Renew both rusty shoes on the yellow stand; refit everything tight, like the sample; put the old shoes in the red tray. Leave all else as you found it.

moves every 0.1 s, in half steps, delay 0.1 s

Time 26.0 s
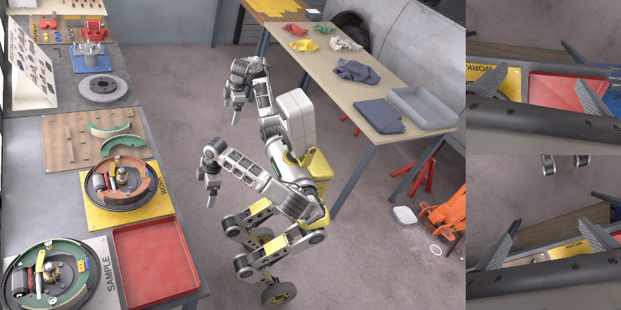C542 R536717547500600500527500404110e562692607 L519742461500600500528500404110e582700427

hold
R500496500 L500496500
R500486500e500486500 L500486500e500486500
R500474500e500472500 L500474500e500472500
R500462500e500462500 L500462500e500462500
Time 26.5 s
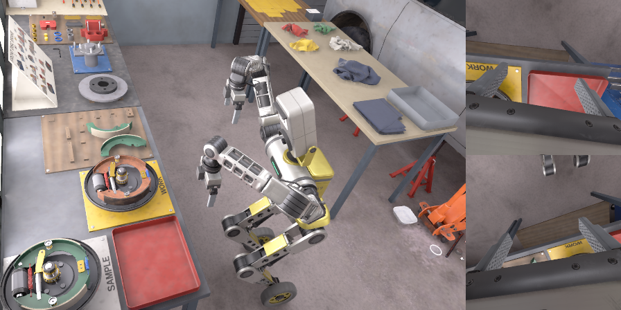C542 R536714547500600500527500404110e562691607 L519739461500600500528500404110e582699427

R500452500e500458497 L500452500e500458503
R500448500e499456496 L500448500e500456503
R500454500e499458498 L500454500e500458500
R500460500e500458500 L500460500e500458500
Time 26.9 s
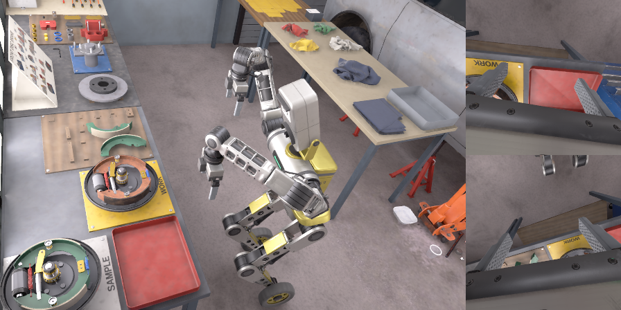C542 R536704547500600500527500404110e562682607 L519729461500600500527500404110e582690427

R500462500e500460500 L500462500e500458500
R500460500e500460500 L500460500e500460500
R500460500e500460500 L500460500e500460500
R500462500e500460500 L500460500e500460500
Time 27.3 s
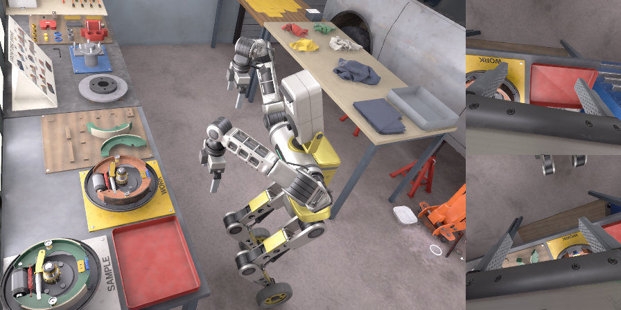C542 R536695547500600500527500404110e562673607 L519720461500600500527500404110e582681427

R500460500e500460500 L500460500e500460500
R500460500e500460500 L500460500e500460500
R500462500e500460500 L500462500e499460498
R500462500e498460501 L500462500e499460498
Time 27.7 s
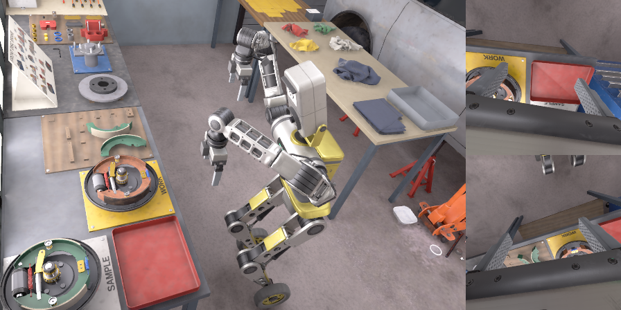C542 R536686547500600500527500404110e562665607 L519711461500600500527500404110e582672427

R500466500e500460503 L500468500e500460497
R500478500e501468504 L500478500e500468497
hold
hold
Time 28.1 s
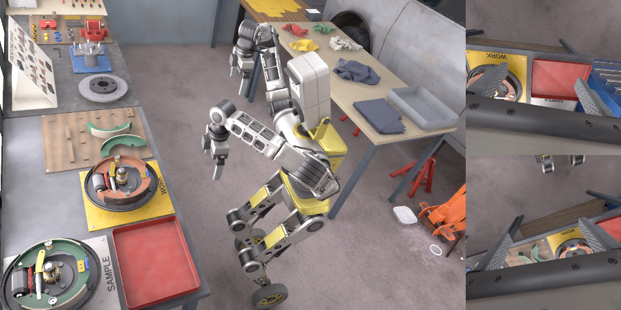C542 R536680547500600500527500404110e562656607 L520705461500600500528500404110e582664427

hold
hold
hold
B501500496
B502500487
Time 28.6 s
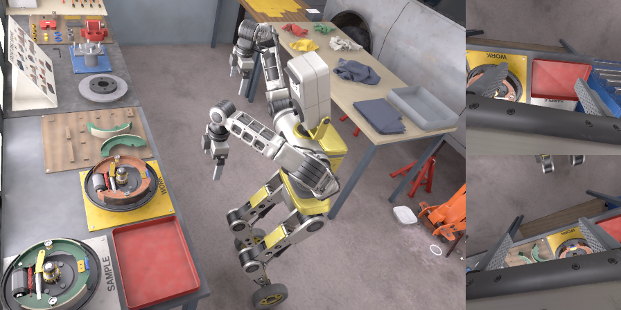C542 R536681547500600500527500404110e562656607 L519706461500600500528500404110e582664427

B504500474
L500500503 B506500461
R500500503 B508500449
B509499440
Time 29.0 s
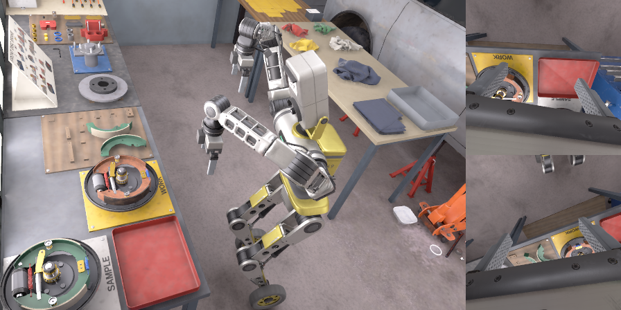C542 R537680553500600500520500402110e567656611 L514705468500600500521500402110e574663429

L498500501 B511499433
B512499428
L498500501 B512499425
B511499425
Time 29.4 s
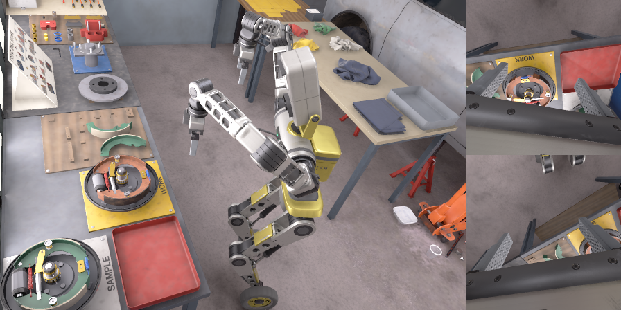C542 R540681568500600500500500400110e581656618 L501706489500600500501500400110e552663439

B511499428
B510500433
B509500439
B508500448
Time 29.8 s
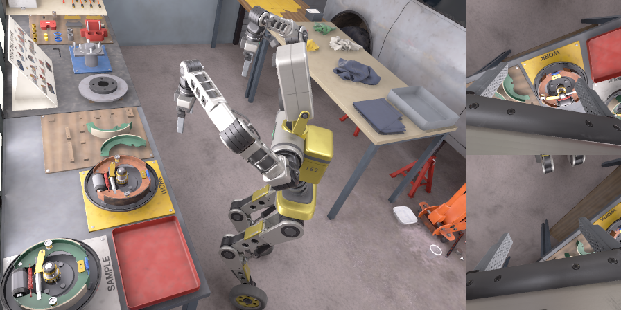C542 R547681583500600500479500402110e598656623 L491706514500600500479500402110e531663455

B507499460
L500500497 B505500472
B502500485
B504500496
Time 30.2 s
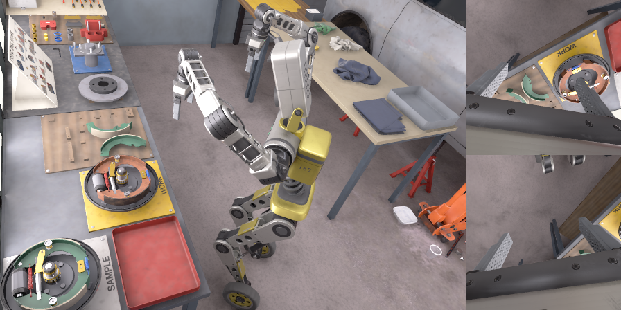C542 R552681591500600500466500406110e609656624 L489706530500600500466500406110e520664466

R500500497 L500498497 B513500501
B527500500
B541500499
B551500499
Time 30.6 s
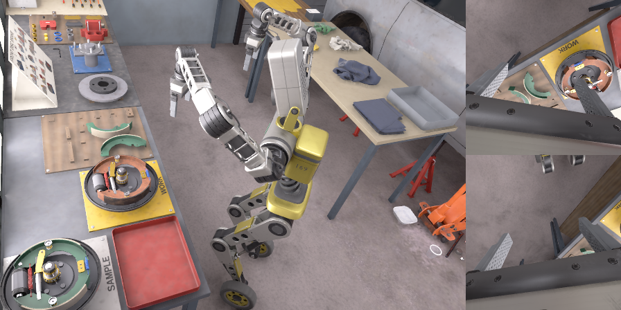C542 R548680592499600500465500406110e604656626 L484705532500600500466500406110e514663468

B557500499
B560500499
B559500499
B554500499
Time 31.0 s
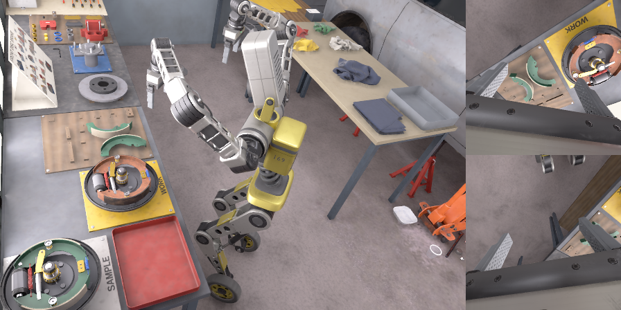C542 R525681601500600500465500406110e582656634 L461705541500600500466500406110e491663476

B545500499
B534500499
B520500500
B507500501
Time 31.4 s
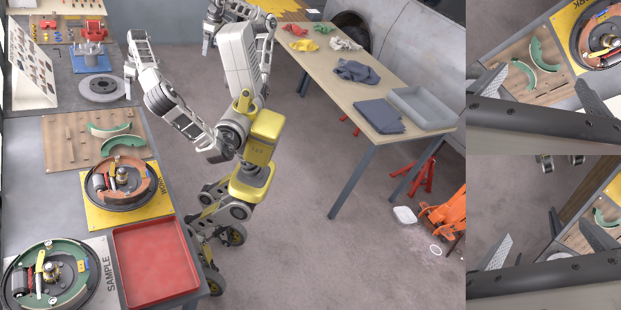C542 R506681608500600500465500406110e563656641 L441706548500600500465500406110e472664484

B501500508
B501500519
R497500500 B504500531
B507500542
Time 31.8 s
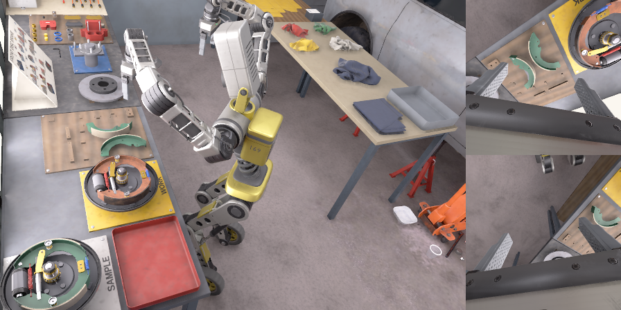C542 R503680608500600500467500405110e558656642 L440705546500600500468500405110e472663482

L499500498 B509500552
R499500498 L500500497 B511500560
B512501567
B512501573
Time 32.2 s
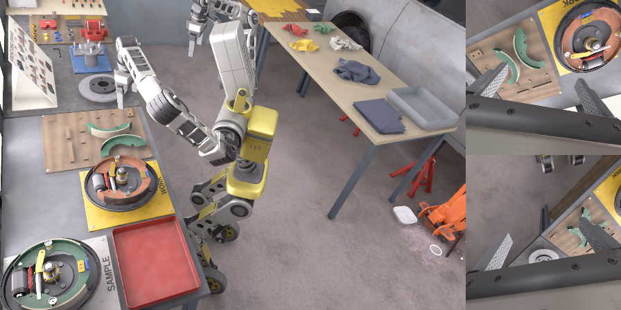C542 R490681600500600500482500402110e539656642 L437705529500600500482500402110e478664471

L499500498 B512501576
B512501577
R500500500 B512501576
B512501574
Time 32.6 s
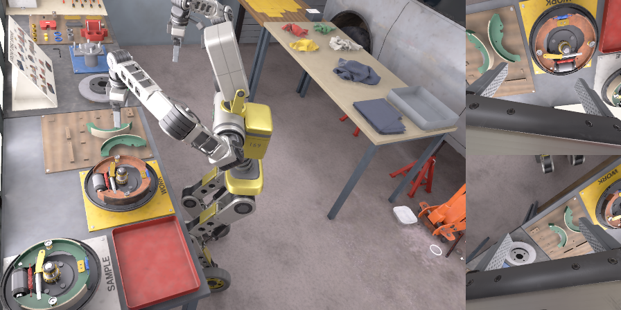C542 R472681585500600500505500400110e511656637 L437705504500600500505500400110e490664457

B511501570
B510501564
B509500556
B507500547
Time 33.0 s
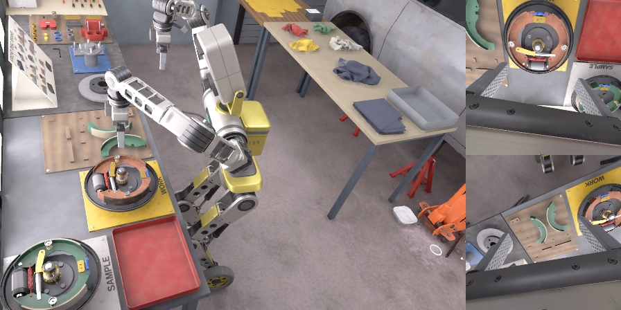C542 R460681567500600500526500403110e487656627 L442706481500600500526500403110e505664446

L500500503 B506500537
B504500525
B502500513
R501500504 L500500503
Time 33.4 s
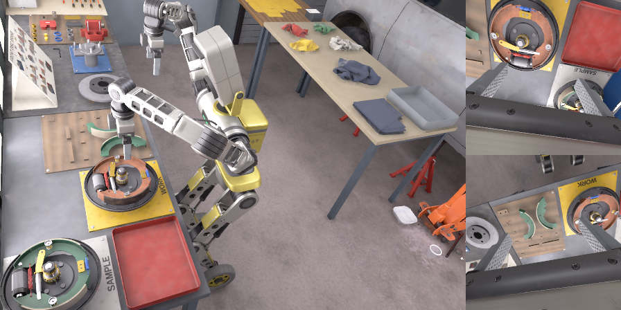C542 R455681557500600500537500407110e475656619 L448706469500600500537500407110e513664442

hold
hold
hold
hold
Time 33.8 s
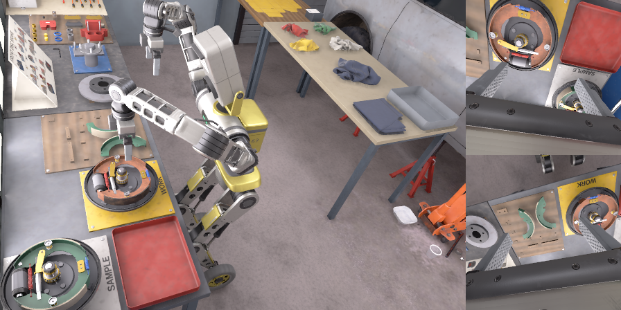C542 R455681557500600500537500407110e474656619 L448706469500600500538500407110e514664442

R490526480500518500460e481506491 L522512482500470500460
R481552457500538500460e462510478 L543524464500440500460
R474568440500548500460e460508467 L554530452500426500460
R472574434500554500460e469502460 L557532452500422500460
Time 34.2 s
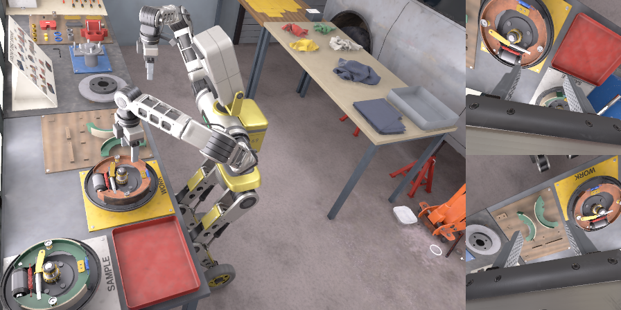C542 R452688550500600500520500402057e470657617 L454709464500600500563500422059e519663438

R471578435500556500472e466504456 L558532454500418500461e559520455
R471578435500556500500e467504450 L557532452500418500500e554538444
R470578433498556501500e474500447 L557532449500418500500e553542447
R471578432498556501500e481496440 L558532451500418500500e556542455
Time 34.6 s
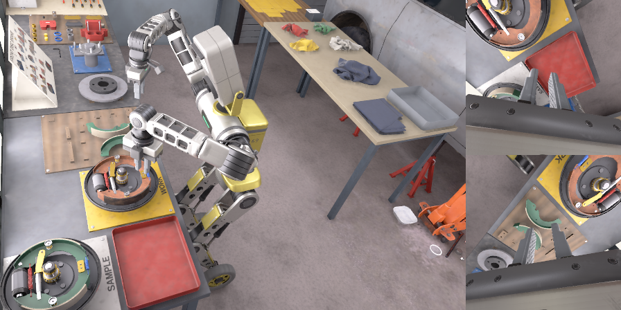C542 R445705536500600501478501402027e463658607 L466716453500600500596500472019e532667429

R472578434498556501500e482498434 L558532451500418500500e556550458
R470578433500558500500e483502428 L557532452502418499500e555554460
R470578433500558500500e483508424 L557532452500418497500e553560464
R470578433498556501500 L558532451499418498500
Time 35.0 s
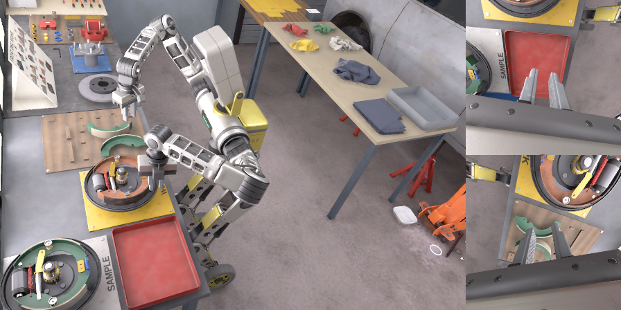C542 R439722522500600501440501420027e458658592 L479723442500600501595500533019e544678419

R470578433498556501500e470530428 L557532452500418500500e559564475
R470576433498556501500e469540429 L555530453500422500500e555564480
R471578435498554501500e467550433 L545528460499434498500
R473580438498550501500e472554434 L535520470499450498500
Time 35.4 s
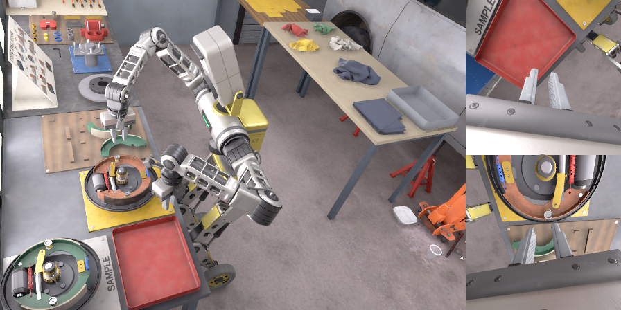C542 R432739507500600501412500452027e453664576 L491730432499600500560500580019e557692413

R477578450498542501500e472556447 L518510484499472498500
R483574466498532501500e476550460
R491568484500518500500
R497558495e483534490
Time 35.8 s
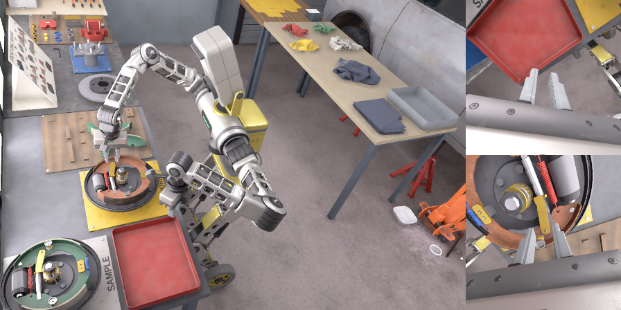C542 R428756498500600500402500478027e447676564 L494732429500600500545500589019e562697412

R499544498e481532501
R500532500e485524503
R500518500 Le498510497
hold
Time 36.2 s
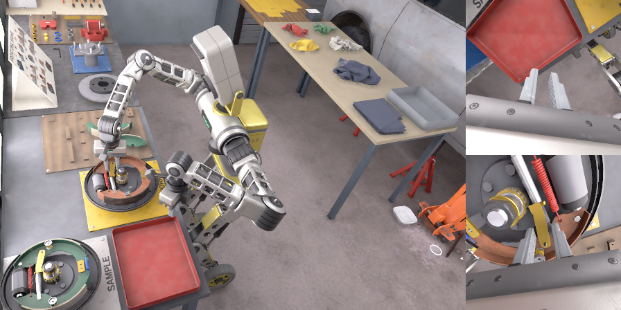C542 R428765498500600501402501479027e443683562 L494732429500600500545500589019e561697412

R500500500
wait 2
R500498500
hold
R500498500
R500498500498500501473
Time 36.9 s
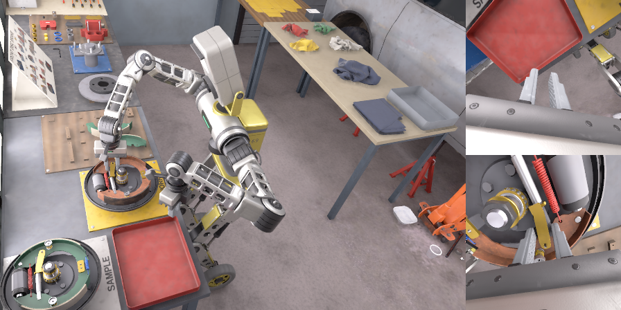C542 R428765497500600500402500479027e443683562 L494732429500600500545500589019e561698412

hold
R500500500500500500500
hold
hold
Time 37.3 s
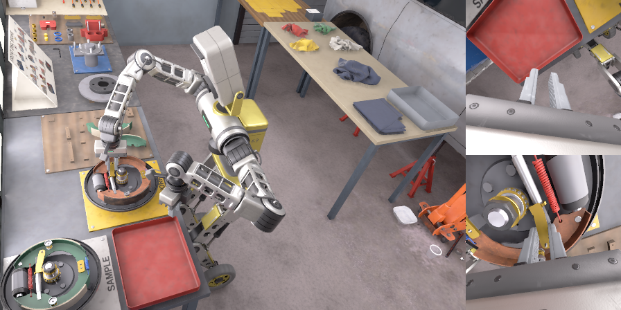C542 R428765497500600500402500479017e443683563 L494732429500600500545500589019e561698412

hold
R500484500
R500464500
R498446501
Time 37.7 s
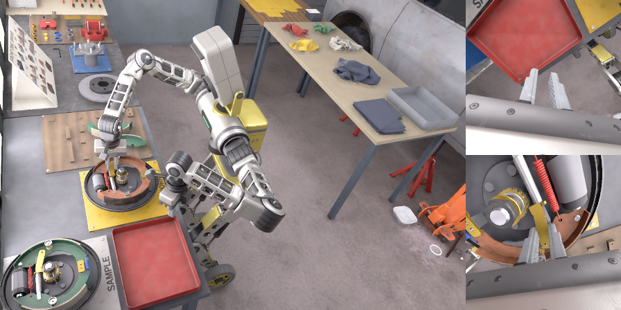C542 R428763497500600500402500479017e443682563 L494732429500600500545500589019e561698412

R496438505
R480450527500492500500
R461472552500482500500
R447498570500478500500e483502559
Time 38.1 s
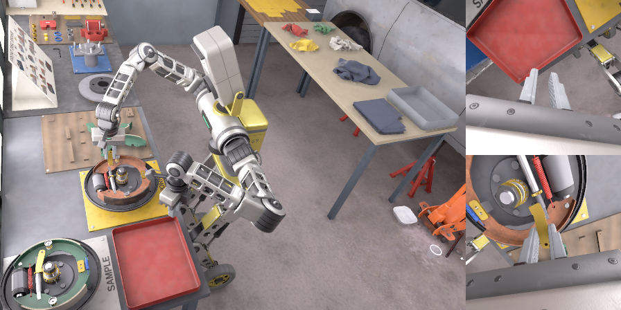C542 R425752501500600500403500475017e444678567 L494732429500600500545500589019e561698412

R440518577502478499500e483510559
R439526580502476499500
R439528580500476500500
R438528581500476500500e479540567
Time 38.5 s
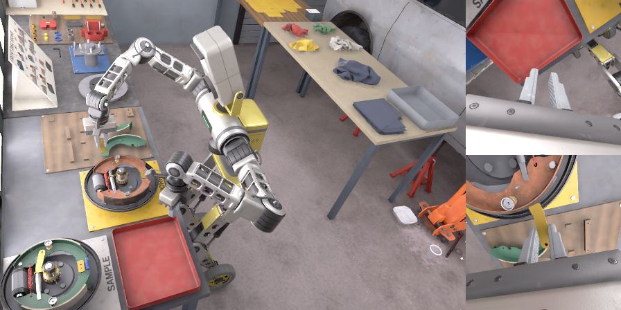C542 R412755518500600500409500458017e440680580 L494732429500600500545500589019e561698412

R439528580500474500500e481542563
R437528580501474502500
R438526579501476502500
R439528580500476500500
